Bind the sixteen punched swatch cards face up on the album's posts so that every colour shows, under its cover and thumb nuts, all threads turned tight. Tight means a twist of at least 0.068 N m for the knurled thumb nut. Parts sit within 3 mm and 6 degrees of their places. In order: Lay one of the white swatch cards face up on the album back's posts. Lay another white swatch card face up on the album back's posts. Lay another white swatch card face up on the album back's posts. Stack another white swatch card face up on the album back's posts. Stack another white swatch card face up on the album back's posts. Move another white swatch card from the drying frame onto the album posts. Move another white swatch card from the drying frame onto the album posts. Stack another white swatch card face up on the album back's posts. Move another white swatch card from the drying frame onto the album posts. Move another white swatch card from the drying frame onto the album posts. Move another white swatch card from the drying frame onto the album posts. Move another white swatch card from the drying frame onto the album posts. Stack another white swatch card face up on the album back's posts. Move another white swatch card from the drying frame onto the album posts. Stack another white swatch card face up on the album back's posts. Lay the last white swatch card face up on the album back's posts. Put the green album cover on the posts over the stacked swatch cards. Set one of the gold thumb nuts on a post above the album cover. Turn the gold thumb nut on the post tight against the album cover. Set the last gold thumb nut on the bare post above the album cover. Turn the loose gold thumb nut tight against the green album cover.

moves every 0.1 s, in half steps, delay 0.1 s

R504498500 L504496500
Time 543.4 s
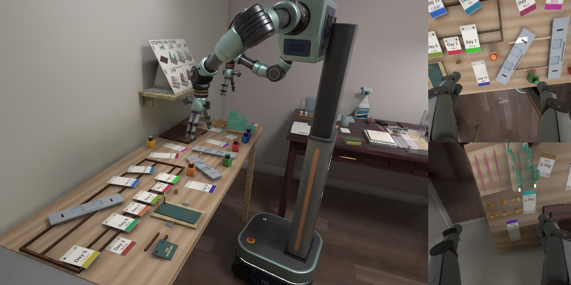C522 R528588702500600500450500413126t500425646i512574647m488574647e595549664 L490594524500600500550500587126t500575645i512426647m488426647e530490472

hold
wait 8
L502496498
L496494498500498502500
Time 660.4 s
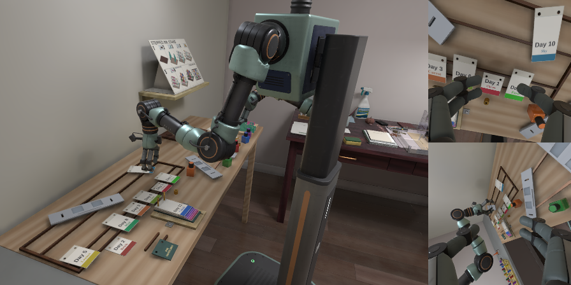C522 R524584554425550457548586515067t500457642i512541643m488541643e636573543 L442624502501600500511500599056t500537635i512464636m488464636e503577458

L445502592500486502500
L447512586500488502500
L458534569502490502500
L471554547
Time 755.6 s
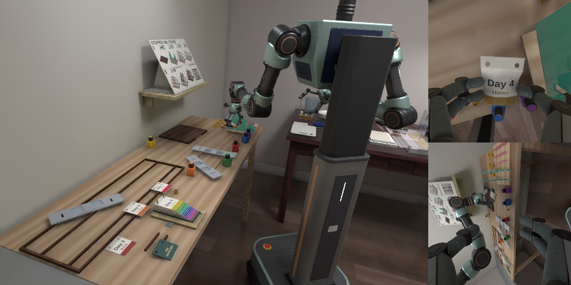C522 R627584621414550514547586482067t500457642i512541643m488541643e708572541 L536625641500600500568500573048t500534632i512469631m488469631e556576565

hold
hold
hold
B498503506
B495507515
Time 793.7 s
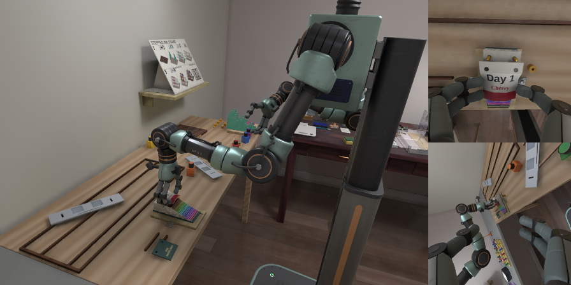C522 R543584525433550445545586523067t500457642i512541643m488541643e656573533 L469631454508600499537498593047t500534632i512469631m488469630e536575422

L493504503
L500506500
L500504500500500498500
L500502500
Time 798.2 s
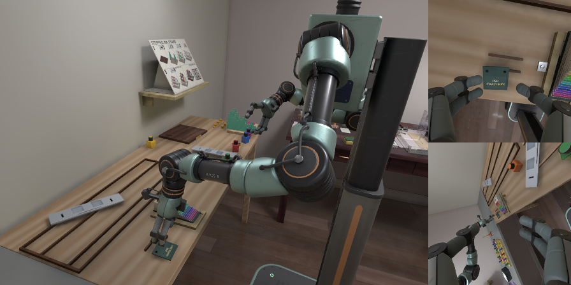C522 R543584524433550445545586523067t500457642i512541643m488541643e656573533 L473634409484599506524498597055t500536635i512464637m488465637e549556369

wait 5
L502498500
hold
hold
L505516495500498500500
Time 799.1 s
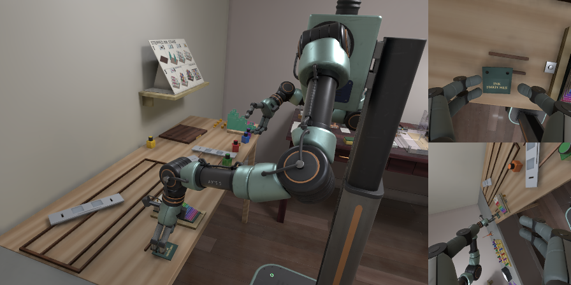C522 R543584524433550445545586523067t500457642i512541643m488541643e656573533 L472637409484599505524499597056t500538635i512464637m488464637e549557370

L505532491
L505534493
L502522498500500502500
L502514500
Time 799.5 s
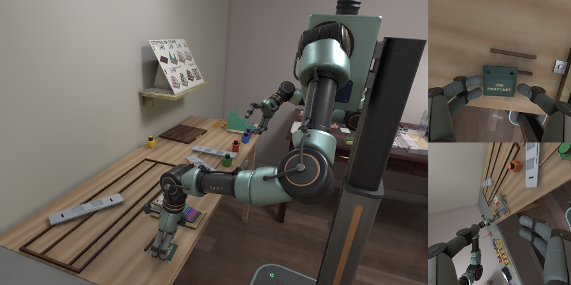C522 R543584524433550445545586523067t500457642i512541643m488541643e656573533 L473643407484599506524498597056t500538635i512464637m488464637e551560373

L502510500
hold
hold
hold
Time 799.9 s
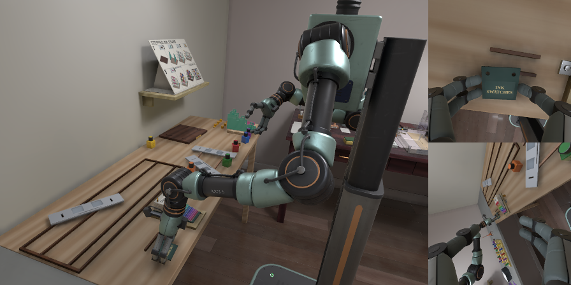C522 R543584524433550445545586523067t500457642i512541643m488541643e656573533 L473644407483598505524499597057t500538635i512464637m488464636e551561374

Lt500498498i500504495m500504495
Lt500494494i500505494m500505495
Lt500498498i500499500m500502498
Lt500498500i500500502m500500502
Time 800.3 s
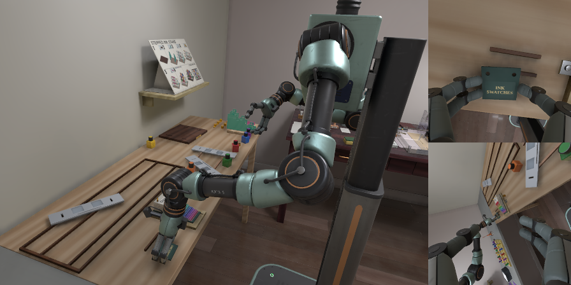C522 R543584524433550445545586523067t500457642i512541643m488541643e656573533 L473644408484599505523499597051t500535632i512467632m488467632e551561374

Lt500498502i500501503m500501503
hold
Lt500496499i500503498m500502499
L500500500i500503498
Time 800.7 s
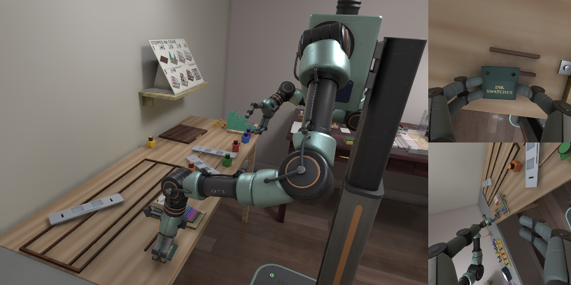C522 R543584525433550445545586523067t500457642i512541643m488541643e656573533 L473644408483598505524499597052t500535634i512466635m488467634e551561374

L500494500
L500482500m500503499
L502468500t500497499i500503499
L502448500
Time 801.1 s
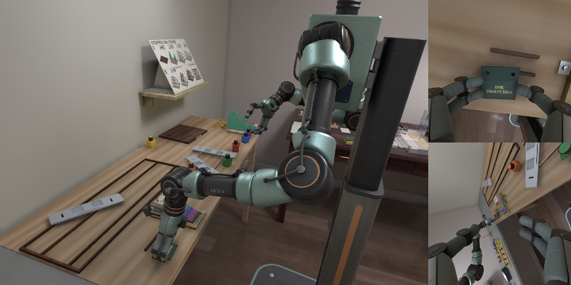C522 R543584524433550445545586523067t500457642i512541643m488541643e656573533 L473642408484598505524499597050t500534633i512467634m488467633e551558372

L502432500t500496498
L502428500
L502434500
L502456502
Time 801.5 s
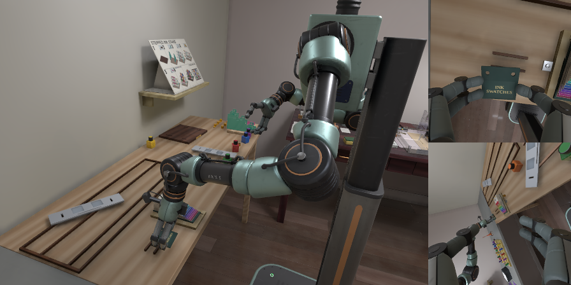C522 R543584524433550445545586523067t500457642i512541643m488541643e656573533 L473629407483598505523499597050t500534633i512467634m488467633e546547363

hold
hold
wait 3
L502498502
hold
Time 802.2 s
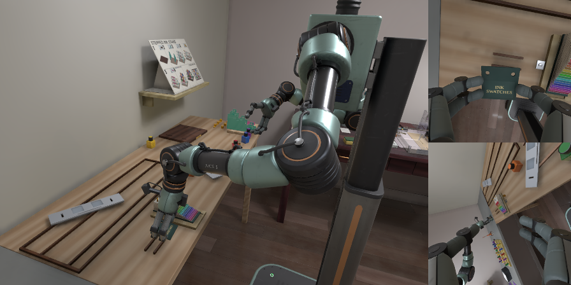C522 R543584524433550445545586523067t500457642i512541643m488541643e656573533 L473625408484599505523499597050t500534632i512467634m488467633e545545362

hold
hold
L499496532499504496500
L497494566497506492500
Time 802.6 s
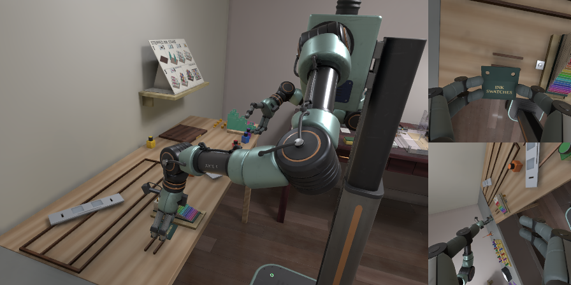C522 R543584524433550445545586524067t500457642i512541643m488541643e656573533 L473625410485599505524499597050t500534632i512467634m488467633e546548364

L492494596495508491500
L490494612493510491500
L491492618493510489500
L492492616495508489500
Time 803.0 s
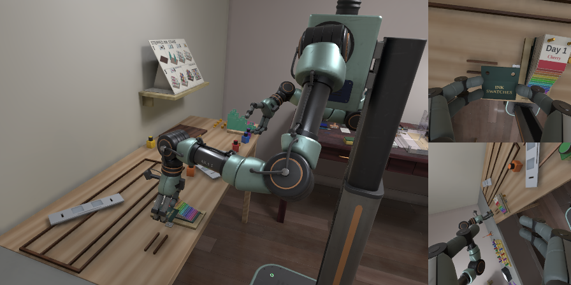C522 R543584524433550445545586523067t500457642i512541643m488541643e656573533 L471624431492600502531500595050t500534632i512467634m488467633e544569390

L494496612495508489500
L496504602495508489500
L497514576497506493500
L498524544
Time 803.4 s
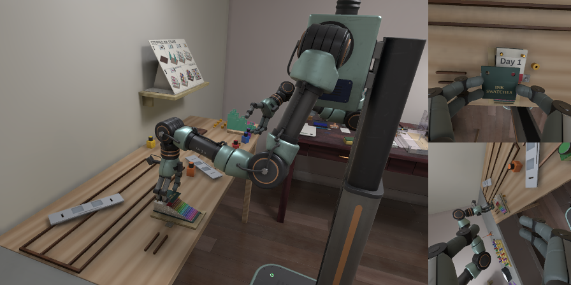C522 R543584525433550445545586523067t500457642i512541643m488541643e656573533 L470626453500600500536500593050t500534632i512467634m488467633e541576417

L501518518500502500500
hold
hold
hold
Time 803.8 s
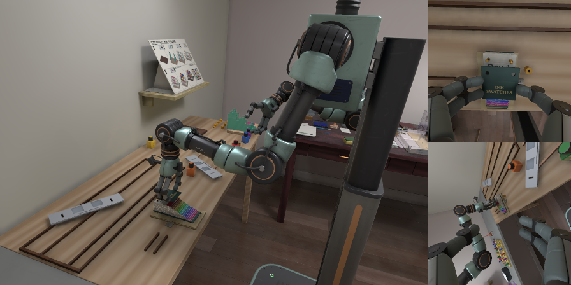C522 R543584524433550445545586523067t500457642i512541643m488541643e656572533 L470628454500600500536500593050t500534632i512467634m488467633e541577420

hold
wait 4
L500498498
L501498496
hold
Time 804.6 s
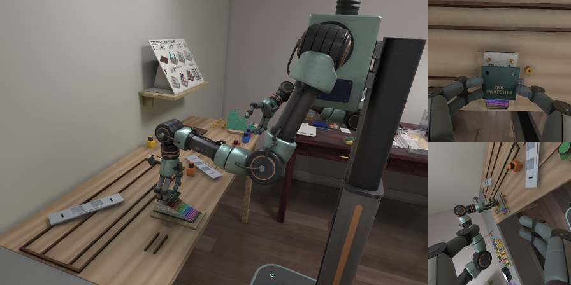C522 R543584525433550445545586523067t500457642i512541643m488541643e656573533 L469628454500600500536500593050t500534632i512467634m488467633e541577420

hold
hold
L492500503498500498500
L481502505499500496500
L479500507499500494500
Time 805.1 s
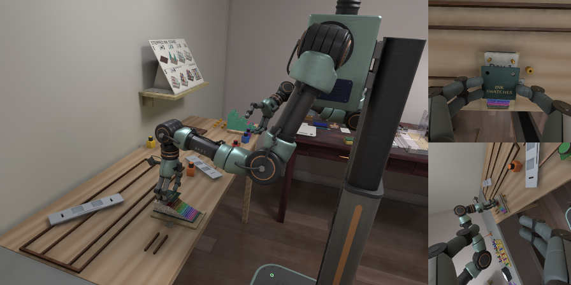C522 R543584525433550445545586523067t500457642i512541643m488541643e656573533 L468628454501600499536501593050t500534632i512467634m488467633e539576421

L483500506499500496500m500504498
L492504503498500498500
L498508500
hold
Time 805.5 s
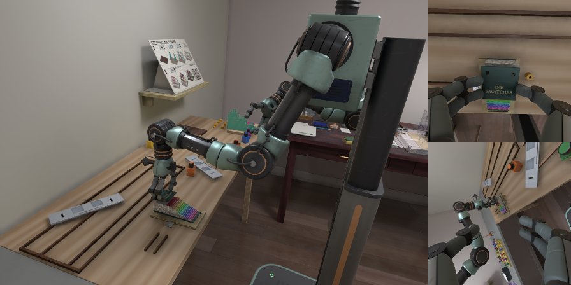C522 R543584525433550445545586523067t500457642i512541643m488541643e656572533 L465629455504600498536501593050t500534632i512467633m488467633e535575423

L502502500500500498500
Lt500496498i500505498m500501499
L502500502498500498500
L504500501
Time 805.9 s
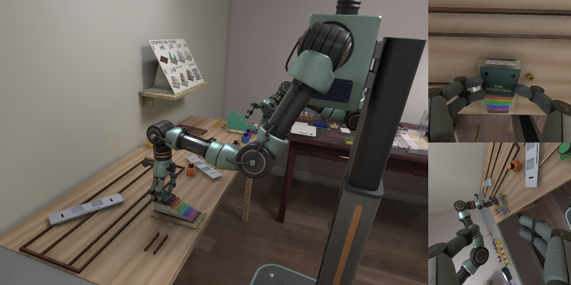C522 R543584525433550445545586523067t500457642i512541643m488541643e656573533 L465630455505600498536500593048t500533631i512466633m488471631e535575424

L504500499t500496498i500506497m500501499
L503498496
L499498496
L500500498500500498500
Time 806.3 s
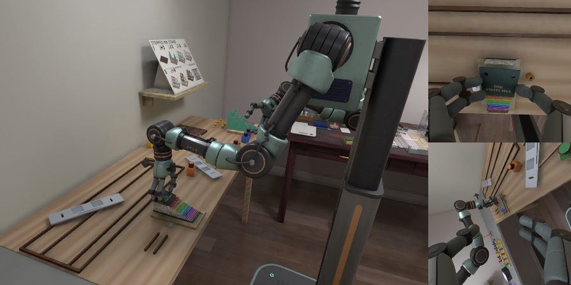C522 R543584525433550445545586523067t500457642i512541643m488541643e656573533 L465630455505600497536501593047t500533631i512465633m488472630e535575424

hold
L502498502
hold
hold
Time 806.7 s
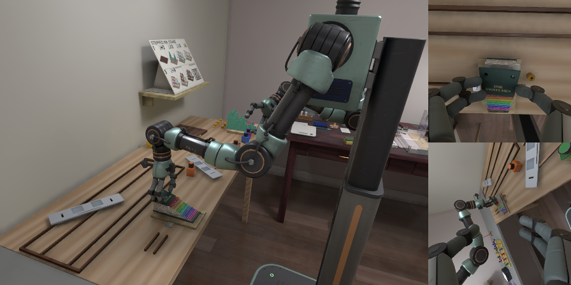C522 R543584525433550445545586523067t500457642i512541643m488541643e656573533 L465630455506600497536500593047t500533631i512465632m488472630e534574424

hold
hold
L502496500
L502494498498500498500
L508492499493498489500
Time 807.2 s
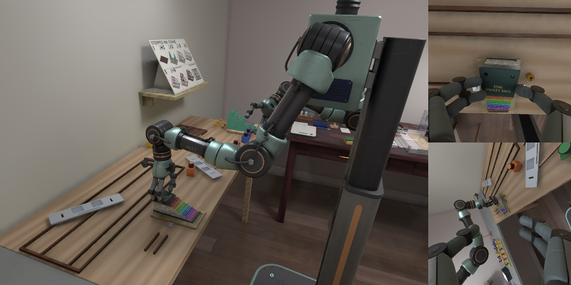C522 R543584525433550445545586523067t500457642i512541643m488541643e656573533 L465630455507600497536501593047t500533631i512465632m488472630e534574425

L514492498489498480500
L518492499487500478500
L518492499489500480500
L514492500492500487500
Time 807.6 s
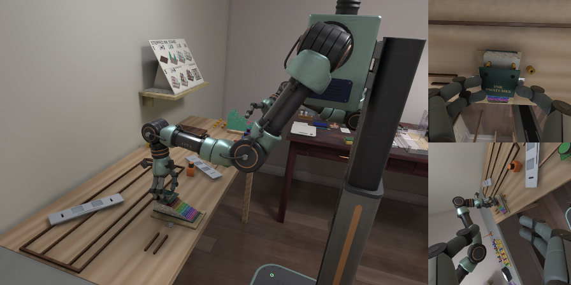C522 R543584525433550445545586523067t500457642i512541643m488541643e656573533 L468629455520597489536503593047t500533631i512465632m488472630e530572429

hold
L502498498500500500500
hold
hold
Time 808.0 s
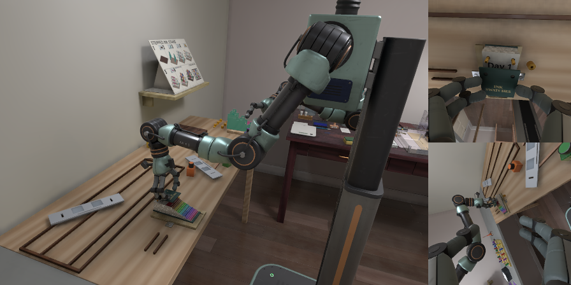C522 R543584525433550445545586523067t500457642i512541643m488541643e656572533 L469628455523597488536503593047t500533631i512465632m488472630e529572430

hold
L493500503
L485500506500500498500
L483500508
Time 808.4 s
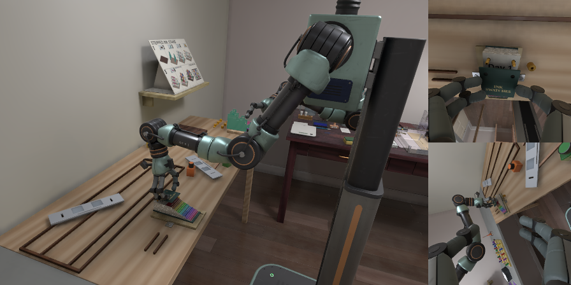C522 R543584525433550445545586523067t500457642i512541643m488541643e656572533 L468629455523597488536503593047t500533631i512465632m488472630e527571431

L485502506498502498500
L492504503
L498502500
L502502498
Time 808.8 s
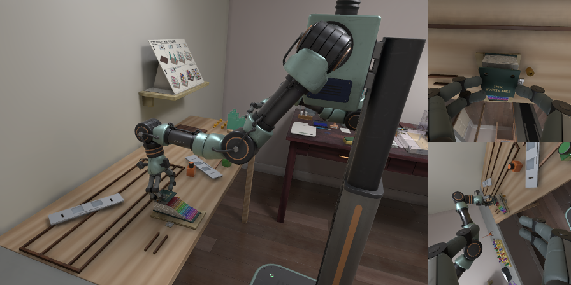C522 R543584525433550445545586523067t500457642i512541643m488541643e656572533 L465630456524596487537503593047t500533631i512465632m488472630e525569433

L502502498
hold
L502502500
L502502500
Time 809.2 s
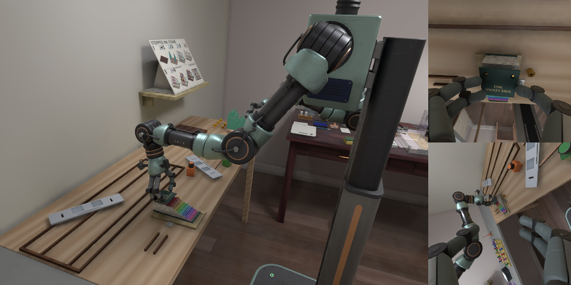C522 R543584525433550445545586523067t500457642i512541643m488541643e656572533 L465630456524596487537504593047t500533631i512465632m488472630e525569433

L502502498
hold
L502500498
hold
hold
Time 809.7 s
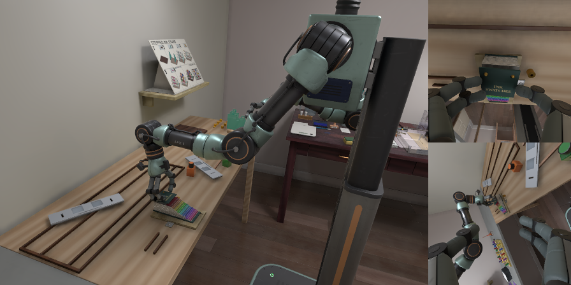C522 R543584525433550445545586523067t500457642i512541643m488541643e656572533 L465631456524596487537504593047t500533631i512465632m488472630e525569433

hold
L502502498502500502500
L504506499
L505508497
L500506498500500502500t500497499i500505498
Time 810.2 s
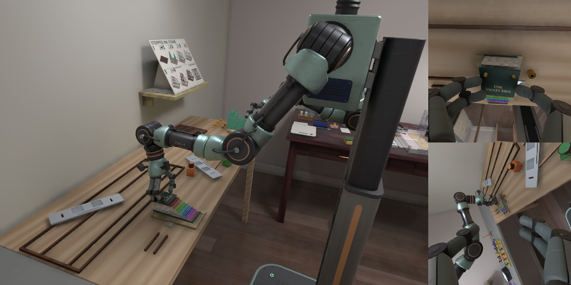C522 R543584525433550445545586523067t500457642i512541643m488541643e656572533 L466632456523596487537503593047t500533631i512465632m488472630e525570433

L500500498501500504500t500499500i500502500
L502494498505500509500t500501501i500499501m500499500
L503492496510500516500t500502503i500497504m500498500
L505492497513500522500t500504505i500496505m500496502
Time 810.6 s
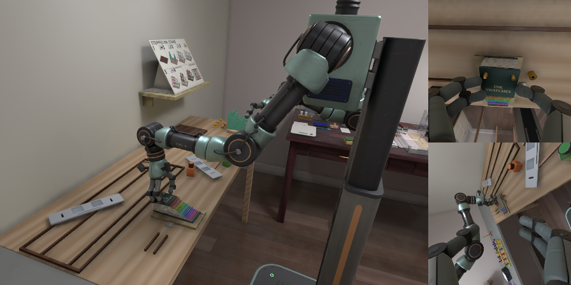C522 R543584525433550445545586523067t500457642i512541643m488541643e656572533 L465632456519598489537503593048t500534631i512465633m488471630e529572430

L505490497514502526500t500507510i500496509m500491512
L505490497513502524500t500507508i500496507
L504494499510500518500i500498505
L502496500505500509500t500503502m500496504
